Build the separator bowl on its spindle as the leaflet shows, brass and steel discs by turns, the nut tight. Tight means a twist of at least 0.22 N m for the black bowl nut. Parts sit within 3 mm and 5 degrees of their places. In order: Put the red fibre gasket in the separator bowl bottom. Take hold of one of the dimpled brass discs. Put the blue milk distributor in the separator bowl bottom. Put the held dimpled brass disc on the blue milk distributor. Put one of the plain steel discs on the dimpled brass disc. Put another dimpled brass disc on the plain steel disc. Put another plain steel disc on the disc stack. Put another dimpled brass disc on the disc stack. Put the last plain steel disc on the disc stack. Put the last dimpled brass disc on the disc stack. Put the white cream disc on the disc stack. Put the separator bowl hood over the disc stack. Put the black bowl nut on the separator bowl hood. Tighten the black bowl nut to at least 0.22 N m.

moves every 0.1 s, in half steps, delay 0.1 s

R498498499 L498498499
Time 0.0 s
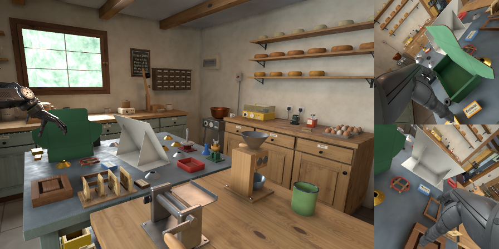C512 R345568494500600500587500550081t513490603i518589604m503590605r489590602l476588586e313525407 L277565566500600500413500450081t513510603i518411604m503410605r489410602l476412586e187523586

R497498501502500501500
R492498504505502506500
R481498514513504514500
R467498526522508525500e501498503
R454492539533512537500e498496503
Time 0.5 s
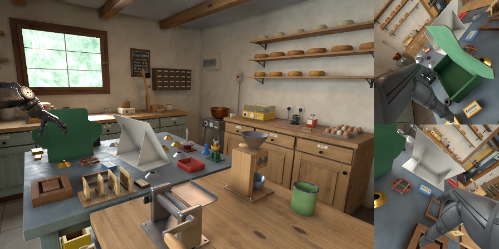C512 R345568495498600502587501549081t513490603i518589604m503590605r489590602l476588586e313526407 L277565566500600500413500450081t513510603i518411604m503410605r489410602l476412586e187523585

R440484551542518551500e498494503
R429470560551524564500e499498502
R422452568558530579500e499498502
R420432574565538593500e499498502
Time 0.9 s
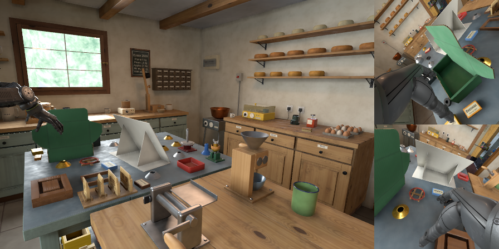C512 R334565505471592527589516542081t513490603i518589604m503590605r489590602l476588586e313525407 L277565566500600500413500450081t513510603i518411604m503410605r489410602l476412586e187523585

R425408577567544607500e499498502
R438384576569552623500e501498503
R457364570568556637500e501498503
R484348559566560650500e501498503
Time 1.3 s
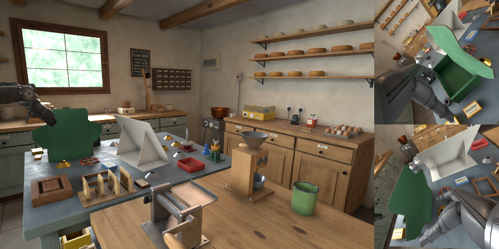C512 R321552518443553563581547534081t513490603i518589604m503590605r489590602l476588586e312524408 L277565566500600500413500450081t513510603i518411604m503410605r489410602l476412586e187523585

R517342543563562662500e501498503
R551348528561564673500e501498503
R582366511558562681500e501500503
R607396493555560688500e499498504
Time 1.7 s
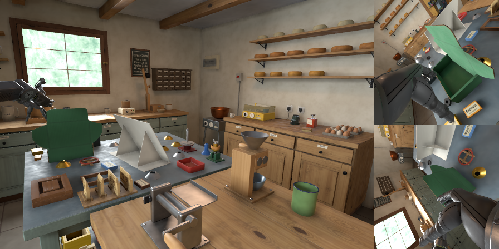C512 R320524529461472588529587540081t513490603i518589604m503590605r489590602l476588586e312522408 L277565566500600500413500450081t513510603i518411604m503410605r489410602l476412586e187523586

R617430478555560688500
R610466471551566676500
R591502463546572663500e494484513
R570534451538574660500e494484513
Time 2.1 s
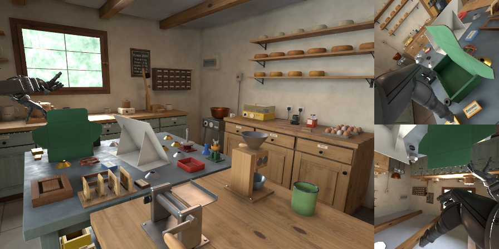C512 R344505527557451566457550575081t513490603i518589604m503590605r489590602l476588586e311521409 L277565566500600500413500450081t513510603i518411604m503410605r489410602l476412586e187523585

R545564441534572659500
R515588435529570656500
R485600437522568648500
R464604439518568643500e493488510
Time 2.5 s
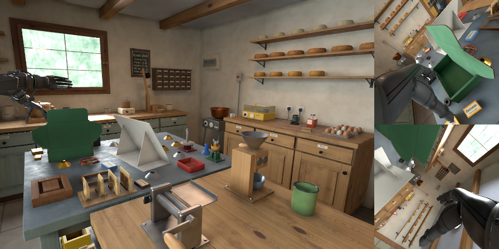C512 R355516517594520526475492597081t513490603i518589604m503590605r489590602l476588586e310519410 L277565566500600500413500450081t513510603i518411604m503410605r489410602l476412586e187523586

R458600444519570635500e492486509
R461588451521570621500e492486509
R468570461520570601500e493488507
R474552467517564585500e493488507
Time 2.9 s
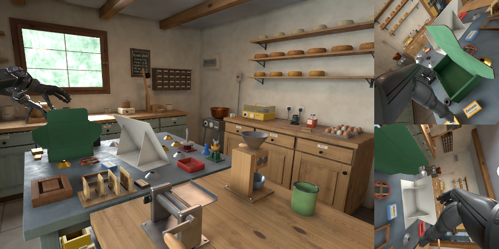C512 R348536506554584501529480594081t513490603i518589604m503590605r489590602l476588586e309517411 L277565566500600500413500450081t513510603i518411604m503410605r489410602l476412586e187523585

R477538474514556568500e495490507
R480526479510546553500e497492505
R483518486507534539500e498496503
R490512490505522525500
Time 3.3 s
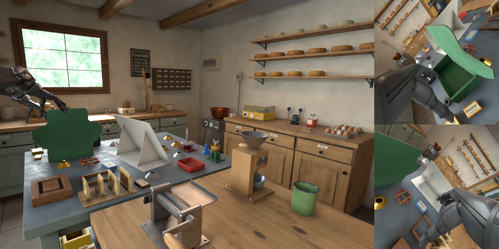C512 R343545502511599499566494575081t513490603i518589604m503590605r489590602l476588586e308515411 L277565566500600500413500450081t513510603i518411604m503410605r489410602l476412586e187523585

hold
hold
hold
hold
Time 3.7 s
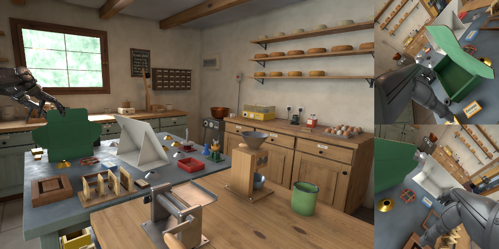C512 R341546501500600500573500568081t513490603i518589604m503590605r489590602l476588586e307515411 L277565566500600500413500450081t513510603i518411604m503410605r489410602l476412586e187523585

hold
R497498498
R496498495
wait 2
R498498499
hold
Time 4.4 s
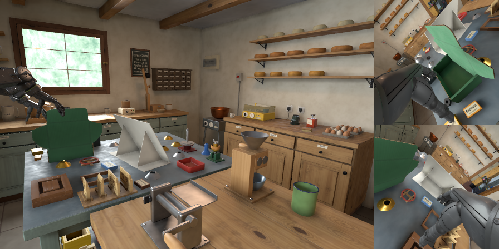C512 R341546500500600500573500568081t513490603i518589604m503590605r489590602l476588586e307515411 L277565566500600500413500450081t513510603i518411604m503410605r489410602l476412586e187523585

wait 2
Rr500496501
Ri501500500m501500500r500476499l501487505
Ri502500500r501449481l504461502
Rm502500500r502450459l506447481
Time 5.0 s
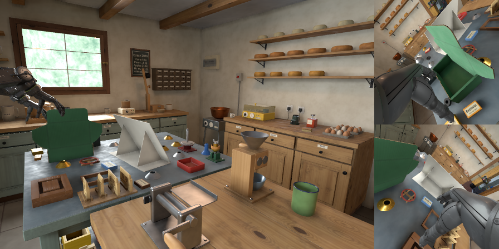C512 R341546500500600500573500568081t513490603i518589604m504590605r489574603l477580589e307515411 L277565566500600500413500450081t513510603i518411604m503410605r489410602l476412586e187523585

Rr503471459l504460462
Rr502492474l503484464
Rl501498482
Rr500500495l501500495
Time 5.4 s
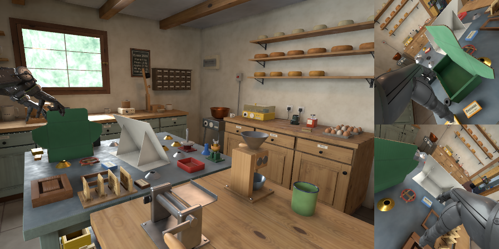C512 R341546500500600500573500568081t513489603i520589604m505590605r492533560l482532554e307515411 L277565566500600500413500450081t513510603i518411604m503410605r489410602l476412586e187523585

R500512507t500504501i500493501m500495500l500500497
R504546529t500510501i500487501m500490500
R508580549t500511501i500486501m500488500
R510598563500502500500t500513500i500488500m500488500e524518558
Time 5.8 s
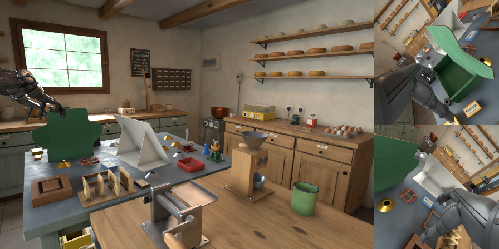C512 R341549502500600500573500568077t513494604i520582605m505585605r492533556l482532550e308516413 L277565566500600500413500450081t513510603i518411604m503410605r489410602l476412586e187523585

R511604568t500512500i500489500m500488500e522520566
R510604567t500512500i500489500m500488500e522524571
R510604567t500513500i500489500m500488500e523534572
R510606567t500512500i500488500m500488500e521538575
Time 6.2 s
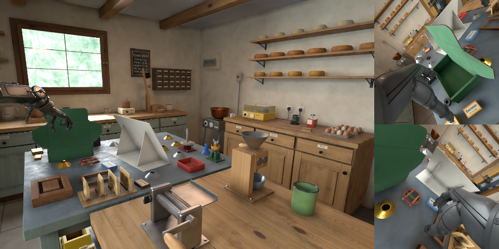C512 R344567514500600499574501567047t513509605i520567606m505570605r492533556l482533550e312519423 L277565566500600500413500450081t513510603i518411604m503410605r489410602l476412586e187523585

R511606568t500510500i500494500m500488500e519544579
R511606568t500509500i500494500m500495500e516548579
R510604567t500503500m500495500e512554581
R511604566t500501500i500499500m500499500e509560582
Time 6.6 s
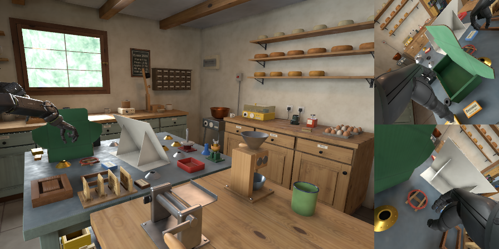C512 R346588528499600499574501567021t513523605i520556606m505556605r492533556l482533550e316526437 L277565566500600500413500450081t513510603i518411604m503410605r489410602l476412586e187523585

R511606566t500507498i500495499m500494499r500500499e505568584
R512606567t500501500i500499500m500499500e502578582
R510592560t500505499i500497499m500497499e502586567
R507558536t500498501i500501500m500501500
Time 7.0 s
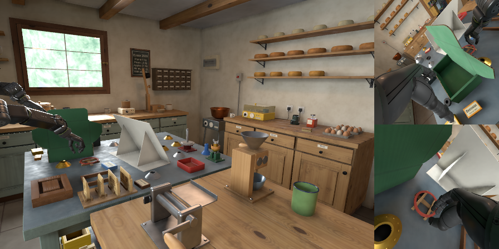C512 R348607540499600499574501567014t513526604i520552605m505552605r492533555l482533550e317538451 L277565566500600500413500450081t513510603i518411604m503410605r489410602l476412586e187523585

Ri500501500m500501500
hold
Rr500500501
hold
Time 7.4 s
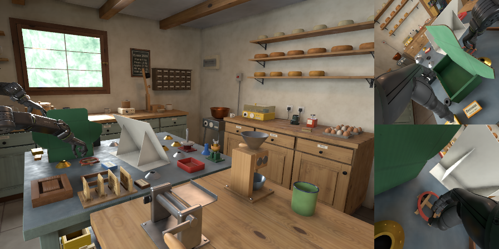C512 R349612543500600500574500567016t513525605i520553605m505553605r492533555l482533550e317545456 L277565566500600500413500450081t513510603i518411604m503410605r489410602l476412586e187523585

hold
L499500497
hold
R501498498
hold
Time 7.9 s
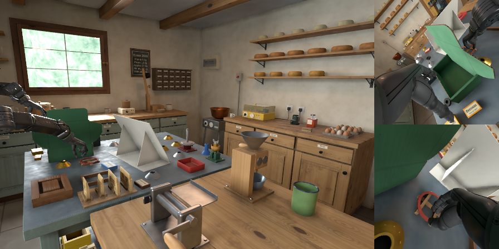C512 R349612543500600500574500567016t513525605i520553605m505553605r492533556l482533550e317545456 L277565566500600500413500450081t513510603i518411604m503410605r489410602l476412586e187523585

hold
hold
R498526496e507532500
R499550497e508548503
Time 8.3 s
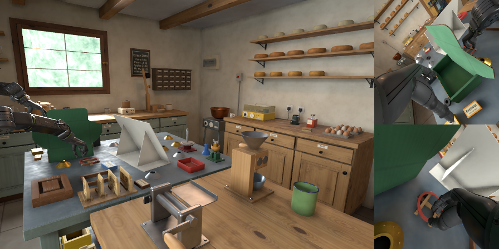C512 R350612543500600500574500567016t513525605i520553605m505553605r492533556l482533550e317545456 L277565566500600500413500450081t513510603i518411604m503410605r489410602l476412586e187523585

R501556496
R501544496
R499524497
hold
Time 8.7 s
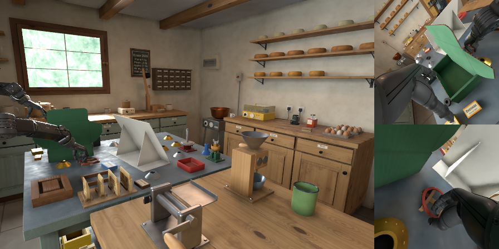C512 R350620543500600500574500567016t513525605i520553605m505553605r492533556l482533550e319552456 L277565566500600500413500450081t513510603i518411604m503410605r489410602l476412586e187523585

hold
hold
Rt500504500i500498500m500498500
Rt500506500i500495500m500495500
Rt500506500
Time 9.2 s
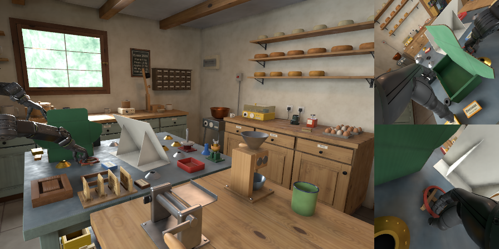C512 R350622543500600500574500567015t513525605i520553605m505553605r492533556l482533550e319553457 L277565566500600500413500450081t513510603i518411604m503410605r489410602l476412586e187523585

Rt500506500i500495500m500495500
Ri500495500m500495500
Rt500503499i500499500m500499500
Rt501508497i499497498m500498498r500501498l500500499
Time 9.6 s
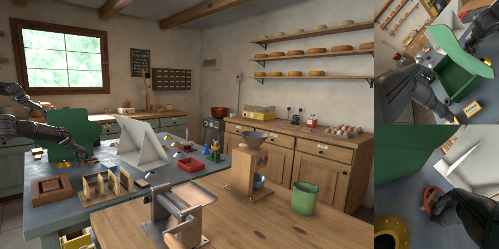C512 R350621543500600500574500567006t513530605i520548606m506548606r492533556l482533550e319553457 L277565566500600500413500450081t513510603i518411604m503410605r489410602l476412586e187523585

Rt501510496m499498498r500500497l501500498
Rt501510497i499495498m499495498
Rr500500498l501500498
Rr500500498l500500498
